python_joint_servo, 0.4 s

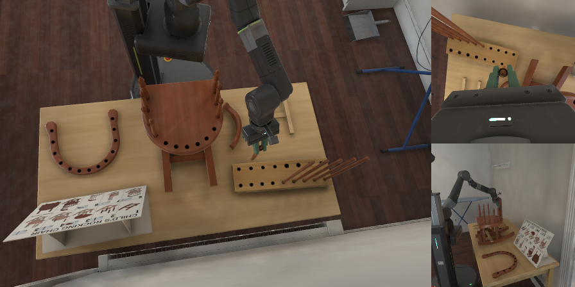R joints 51 44 71 -4 43 10, 414 -559 315, 20 -32 -92, -85 -52 0, 18. Torso joints 452. Base. Camera 231 -891 1303, 3 32 -95, 99 12 7
arm.servo_j([0.891, 0.772, 1.236, -0.071, 0.745, 0.177])
arm.gripper.move(0.018)
torso.move(0.452)
base.move(0.000, 0.000, 0.000)

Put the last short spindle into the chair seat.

arm.servo_j([0.948, 0.576, 1.397, -0.091, 0.789, 0.234])
arm.gripper.move(0.000)
